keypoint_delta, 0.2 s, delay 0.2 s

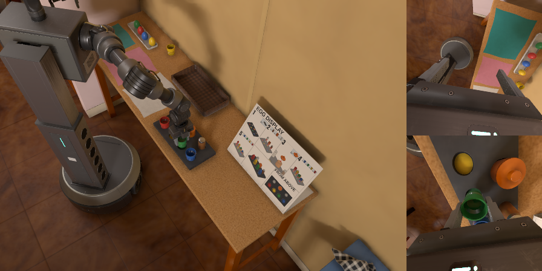R -94 1415 971, 0 100 0, 85 0 53, 51. L -720 1136 1626, 0 100 0, 83 0 56, 110. Camera 1486, 1 82 58, 100 -1 0

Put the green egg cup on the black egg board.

R500510500504500503497500498 L500500500500500501500500500
